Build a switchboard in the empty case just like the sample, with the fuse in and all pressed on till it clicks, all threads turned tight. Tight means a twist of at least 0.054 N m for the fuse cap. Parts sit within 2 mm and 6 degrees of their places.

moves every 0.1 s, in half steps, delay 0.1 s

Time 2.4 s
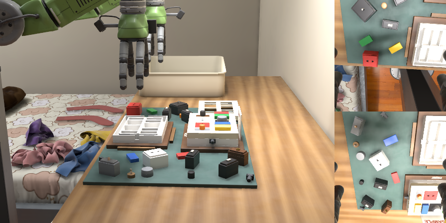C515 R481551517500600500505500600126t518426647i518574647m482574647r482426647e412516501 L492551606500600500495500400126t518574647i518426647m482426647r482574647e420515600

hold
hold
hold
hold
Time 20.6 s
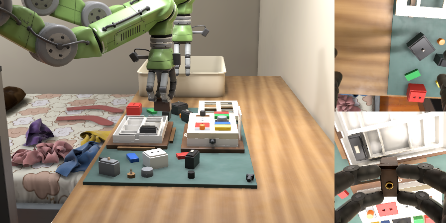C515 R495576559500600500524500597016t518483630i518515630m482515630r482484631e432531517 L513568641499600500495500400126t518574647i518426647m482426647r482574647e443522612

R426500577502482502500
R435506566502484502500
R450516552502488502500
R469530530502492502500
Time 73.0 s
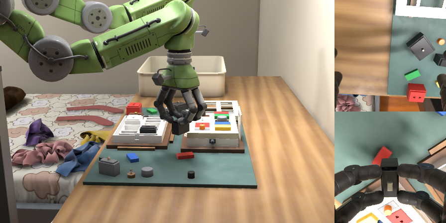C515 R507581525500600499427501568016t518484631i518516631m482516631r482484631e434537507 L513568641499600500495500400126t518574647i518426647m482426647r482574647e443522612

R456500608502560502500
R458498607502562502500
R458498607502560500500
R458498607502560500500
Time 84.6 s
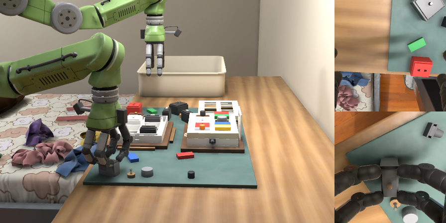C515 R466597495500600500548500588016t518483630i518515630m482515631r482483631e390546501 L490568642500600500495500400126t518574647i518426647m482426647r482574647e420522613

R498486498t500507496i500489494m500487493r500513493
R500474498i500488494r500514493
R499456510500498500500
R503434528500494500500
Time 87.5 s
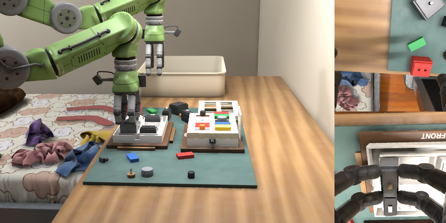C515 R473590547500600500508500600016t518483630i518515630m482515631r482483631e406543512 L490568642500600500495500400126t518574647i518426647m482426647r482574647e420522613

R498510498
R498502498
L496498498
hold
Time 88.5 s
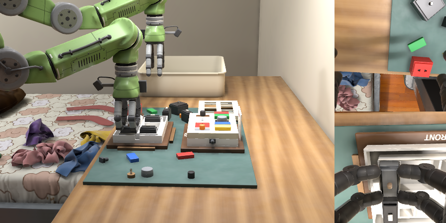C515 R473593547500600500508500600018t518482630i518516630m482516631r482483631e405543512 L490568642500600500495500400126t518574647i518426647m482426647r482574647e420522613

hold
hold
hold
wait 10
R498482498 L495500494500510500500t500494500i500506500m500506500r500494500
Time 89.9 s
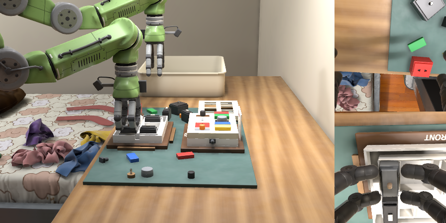C515 R473593547500600500508500600023t518480630i518520630m482520631r482480631e405543512 L490568642500600500495500400126t518574647i518426647m482426647r482574647e420522613

R498462498 L491504489500522500500t500489500i500511500m500511500r500489500
R498432498 L482508482500538500500t500489500i500512500m500512500r500488500
R499408492 L475512475500554500500t500491500i500511500m500511500r500489500
R501402470 L473514471500564500500t500493500i500511500m500511500r500489500
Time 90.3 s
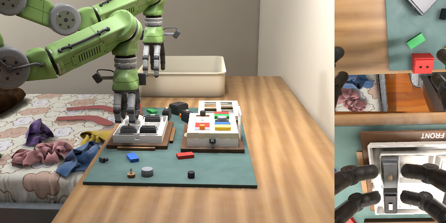C515 R473585547501600500508500600023t518480630i518520630m482520631r482480631e406542513 L488570640499600500480500402112t518564647i518436647m482436647r482564647e418523612

R504416443 L472516469500566500500t500495500i500511500m500511500r500489500
R506448413 L472518469500568500500t500495500i500511500m500511500r500489500
R508478392 L472516469500568500500t500494500i500511498m500511498r500489498
R507496384 L472516469500568500500t500492500i500511494m500511494r500489494e474528487
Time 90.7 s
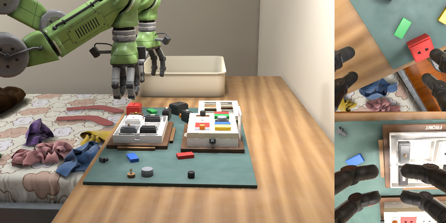C515 R474569537501600501508499600023t518480630i518520630m482520631r482480631e407535510 L483573634500600500437500422091t518556647i518449647m482449647r482551647e412528608

R509500382 L472516469500568500500t500491499i500512488m500512488r500488488
R509500382 L473518471498568502500t500491498i500511486m500511486r500489486
R507498384 L473518471498568502500t500491494i500504493m500504493r500496493
R507500384 L473522471500568500500t500491491i500503495m500503495r500497495
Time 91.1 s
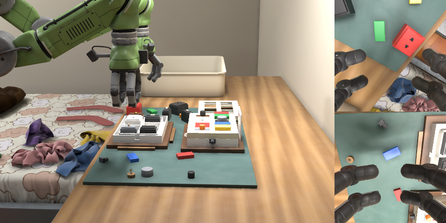C515 R476568513500600501508499600023t518480630i518520630m482520631r482480631e405534504 L478577628500600500408500461064t518545646i518465636m482465636r482535636e406533605

R507500382 L473530473500564500500t500490488
R507500382 L480544480500548500500t500496494
R509498382 L486554487500530500500t500498496
R509500386 L493550495500514500500t500499497
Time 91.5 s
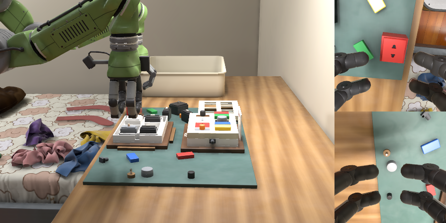C515 R478568489500600501508499600023t518480630i518520630m482520631r482480631e406532499 L473583622500600500400500505049t518534634i518468631m482468631r482532631e400537603

R509498384 L498538498t500498499i500502499m500502499r500498499
R507498388 L500520500t500497501i500506498m500506498r500494498
R504498395 L498506500t500499499i500499500m500499500r500501500
R503500417
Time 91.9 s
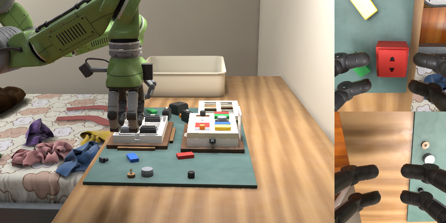C515 R481568466500600501508499600023t518480630i518520630m482520631r482480631e412530491 L472592622500600500401500511046t518532633i518470630m482470630r482530630e398540603

R502498445 Lt500500497i500497501m500497501r500503501
R501498474
hold
R498498500
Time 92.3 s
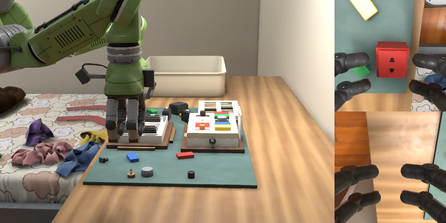C515 R481568453500600501508499600023t518480630i518520630m482520631r482480631e416529486 L472592621500600500401500511047t518532631i518469631m482469631r482531631e398540603

hold
hold
hold
L496506502
L494512503498500500500
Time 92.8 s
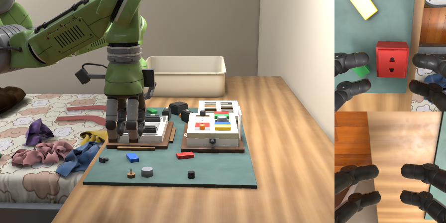C515 R481568453500600500508500600023t518480630i518520630m482520631r482480631e416529486 L472592622500600500401500511047t518532630i518469631m482469631r482531631e398540603

L494518503
L496522502
L498520502
L498514502
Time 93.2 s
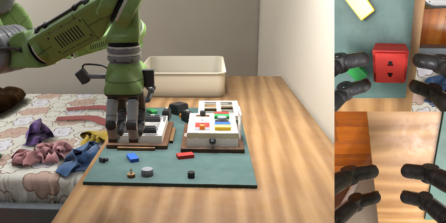C515 R481568453500600500508500600023t518480630i518520630m482520631r482480631e416529486 L471595622500600500401500511047t518532630i518469631m482469631r482531631e398541602

L500506500
L498502500
hold
hold
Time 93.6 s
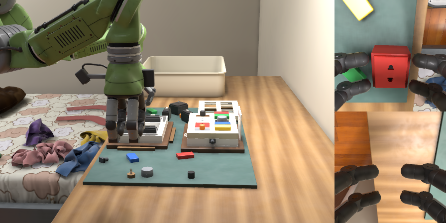C515 R481568453500600500508500600023t518480630i518520630m482520631r482480631e416529486 L472597622500600500401500511047t518532630i518469631m482469631r482531631e397541602

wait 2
Lt500495500i500506500m500506500r500494500
Lt500490500i500511500m500511500r500489500
Lt500498500i500504499m500504499r500496499
Lt500498499i500505498m500505498r500495498
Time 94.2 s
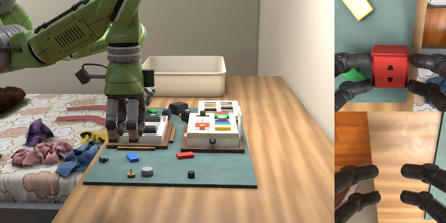C515 R481568453500600500508500600023t518480630i518520630m482520631r482480631e416529486 L471597622500600500401500511040t518528631i518472631m482472631r482528631e397541602

hold
hold
L498500500t500497499i500505498m500505498r500495498
L498496500i500506498r500494498
L498488500t500496498m500507497r500493497
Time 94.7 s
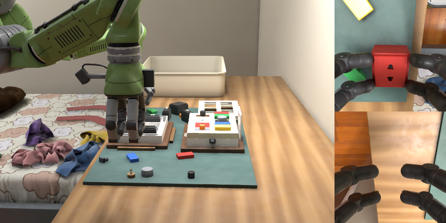C515 R481568453500600500508500600023t518480630i518520630m482520631r482480631e416529486 L472597622500600500401500511039t518528630i518473630m482473630r482527630e397541602

L498478500i500508497r500492497
L498458498t500495498m500508497r500491497
L499432492i500509496m500509496r500490496
L501426472t500494497i500510496m500510496r500489496
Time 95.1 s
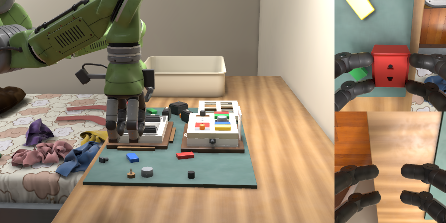C515 R482568453500600500508500600023t518480630i518520630m482520631r482480631e416529486 L471593622500600500401500511039t518528630i518473630m482473630r482527630e397540602

L501446437t500493497i500511496m500511496
L502472409i500512495r500488495
L502488397
L502496395498498500500
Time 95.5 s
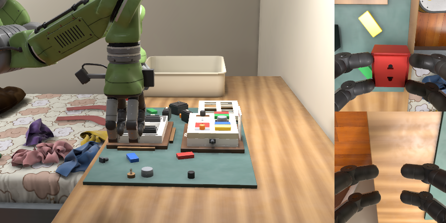C515 R481568453500600500508500600023t518480630i518520630m482520631r482480631e416529486 L472581610500600500401500511038t518528630i518473630m482473630r482527630e397536601

L502500393e509498491
L502500393498498500500e515498488
L502498393e521498486
L502498393
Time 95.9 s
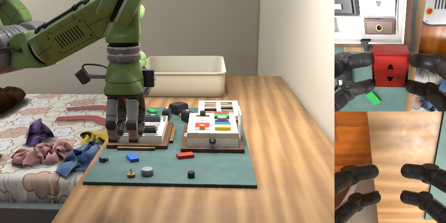C515 R481568453500600500508500600023t518480630i518520630m482520631r482480631e416529486 L473581588500600500400500509038t518528630i518473630m482473630r482527630e398535599

L502500393
L501500399
L500500409
L500506432498498500500
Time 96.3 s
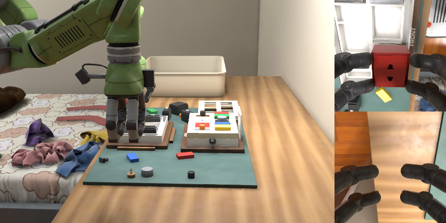C515 R481568453500600500508500600023t518480630i518520630m482520631r482480631e416529486 L474581567500600501400500509038t518528630i518473630m482473630r482527630e404533595

L500518464
L499520490
hold
hold
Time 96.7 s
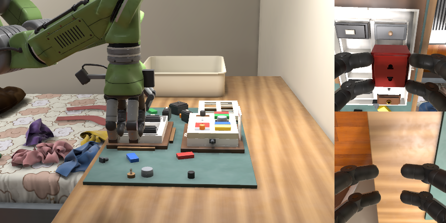C515 R482568453500600500508500600023t518480630i518520630m482520631r482480631e416529486 L474584557499600500400499508038t518528630i518473630m482473630r482527630e407533592

hold
hold
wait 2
L498500502
hold
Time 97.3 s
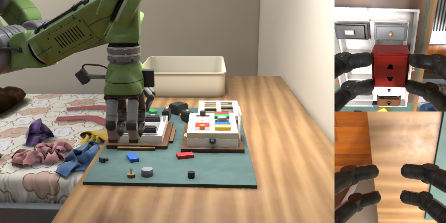C515 R481568453500600500508500600023t518480630i518520630m482520631r482480631e416529486 L474584557499600500400500508038t518528630i518473630m482473630r482527630e406534592

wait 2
L498506502
L498514500
L498516500
L498514498500502498500
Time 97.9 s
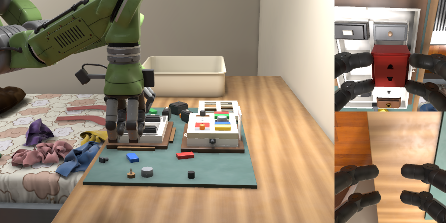C515 R481568453500600500508500600023t518480630i518520630m482520631r482480631e416529486 L474586557499600500400499508038t518528630i518473630m482473630r482527630e406534592

L498512500
L498510502
L498510502
L498514502
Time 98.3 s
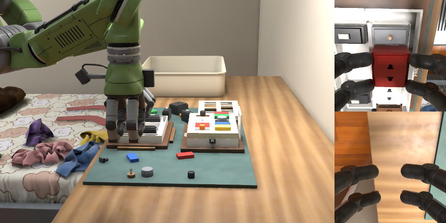C515 R481568453500600500508500600023t518480630i518520630m482520631r482480631e416529486 L474589557500600500400500509039t518528630i518473630m482473630r482527630e406535592

L498518502
L498516502
L498510502
hold
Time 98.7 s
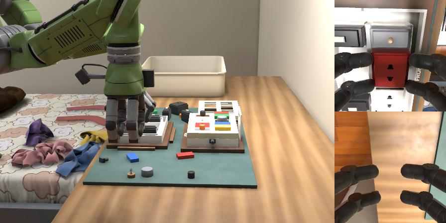C515 R481568453500600500508500600023t518480630i518520630m482520631r482480631e416529486 L474592557500600500400500509039t518528630i518473630m482473630r482527630e406536592

hold
hold
Lt500496498i500506498m500506498r500494498
Lt500500499i500501500m500501500r500499500
Lt500501500i500499500m500499500r500501500
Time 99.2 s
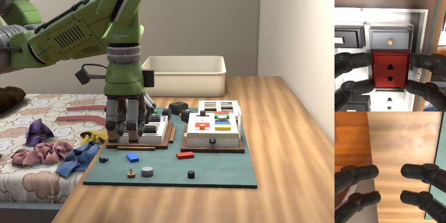C515 R481568453500600500508500600023t518480630i518520630m482520631r482480631e416529486 L474593557500600500400500509039t518528630i518473630m482473630r482527630e406536592

Lt500502500i500498500m500498500r500502500
Lt500503500i500497500m500497500r500503500
Li500497500m500497500r500503500
L498500500t500501500
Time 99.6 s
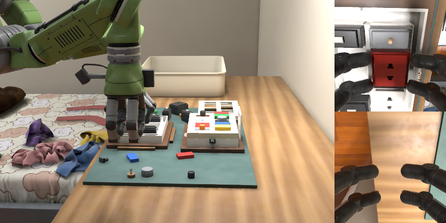C515 R481568453500600500508500600023t518480630i518520630m482520631r482480631e416529486 L474593557500600500400500509043t518530630i518471630m482471630r482529630e405536592

hold
Lt500500501m500499500
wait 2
L498486502
L498472498500502500500
L491464475502514500500
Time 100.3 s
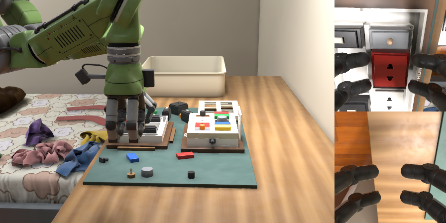C515 R481568453500600500508500600023t518480630i518520630m482520631r482480631e416529486 L474592557500600500400500509045t518531631i518470630m482469630r482530630e406536592

L484466445506530499500
L479478420508544499500
Re502498500 L475492406510552497500e521500455
L475498402510554497500
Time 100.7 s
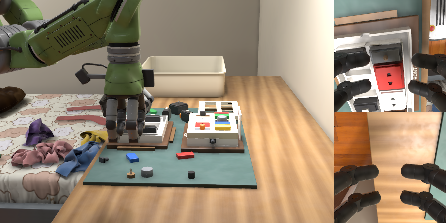C515 R481568453500600500508500600023t518480630i518520630m482520631r482480631e416529486 L472586547501600503404500528045t518531631i518470630m482469630r482530630e408533588

L475500402507554495500
L475502408506552495500
L477512418505546493500
L484532445504532496500
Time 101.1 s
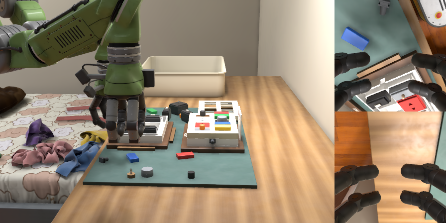C515 R482568453500600500508500600023t518480630i518520630m482520631r482480631e416529486 L467586527507599509422499563045t518531631i518470630m482469630r482530630e411533578

L489548475500516498500
L495548494
L498536502
L500520504
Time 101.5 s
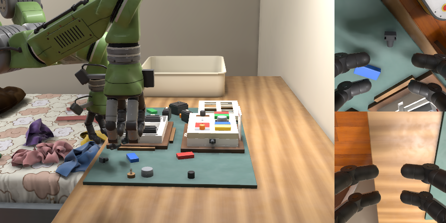C515 R481568453500600500508500600023t518480630i518520630m482520631r482480631e416529486 L465595518510599510433499574045t518531631i518470630m482469630r482530630e411535573

hold
hold
hold
L498504500500502500500t500493500i500505500m500505500r500495500
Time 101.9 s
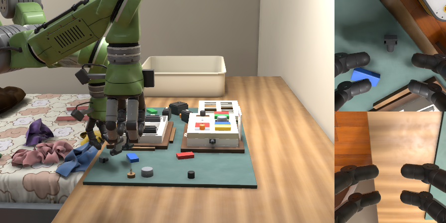C515 R481568453500600500508500600023t518480630i518520630m482520631r482480631e416529486 L465597519510599509432500574045t518531631i518470630m482469630r482530630e411535574

L498512500t500488500i500511500m500511500r500489500
L498520502t500488499i500512500m500512500r500488500
L498522502t500499500i500502500m500502500r500498500
L498518502t500502499i500502499m500503499r500498499
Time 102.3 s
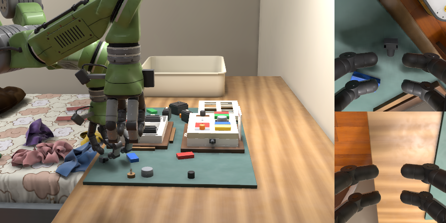C515 R481568453500600500508500600023t518480630i518520630m482520631r482480631e416529486 L465601518510599509433500574024t518519631i518480630m482479630r482521630e411536573

L498514502t500505500i500502500m500502500r500498500
Lt500498500i500505500m500505500r500495500
Lt500495501
Lt500494500
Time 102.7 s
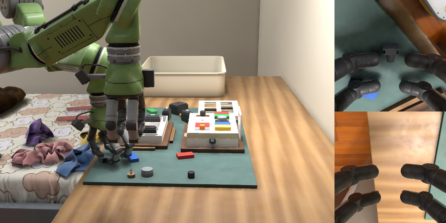C515 R481568453500600500508500600023t518480630i518520630m482520631r482480631e416529486 L465603519510599509433500574024t518522631i518482630m482482630r482518630e411536573

Lt500499499i500502499m500503499r500498499
Lt500500499i500502500m500502500r500498500
Lt500496500i500504500m500504500r500496500
Li500504501m500504501r500496501
Lt500495501i500504501m500504501r500496501
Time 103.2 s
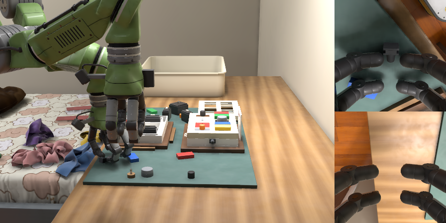C515 R481568453500600500508500600023t518480630i518520630m482520631r482480631e416529486 L465603519510599509433500574015t518516630i518486630m482486630r482515630e411536573

Lt500496500i500505500m500505500r500495500
Lt500496500i500505500m500505500r500495500
Lt500496500i500505500m500505500r500495500
Lt500501500i500500499m500505500r500495500
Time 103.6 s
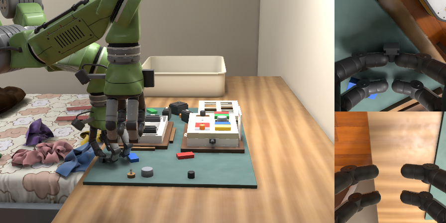C515 R481568453500600500508500600023t518480630i518520630m482520631r482480631e416529486 L465603519510599509433500574005t518511631i518490631m482491631r482509631e411536573

Lt500500499i500502498m500501499r500499499
Lt500497497i500506496m500504497r500496497
Lt500494497i500509496m500507495r500493495
Lt500494497i500509496m500508495r500492495
